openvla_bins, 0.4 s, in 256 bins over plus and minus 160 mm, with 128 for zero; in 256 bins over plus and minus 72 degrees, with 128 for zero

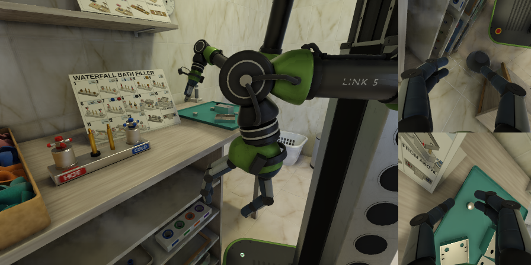R -63 -192 994, -34 66 67, 10 -69 72, 35, tips 0 -27 145, 12 26 146, -12 25 146. L 56 134 371, -34 84 42, 91 40 -6, 60, tips 0 39 145, 12 -38 146, -12 -38 146. Base. Camera 314, -2 -93 -36

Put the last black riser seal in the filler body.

170 110 197 93 185 140 73 128 128 128 128 128 128 128 128 128 128 128 128 128 128 128 122 128 128 128 128 128 128 128 128 128 128 128 128
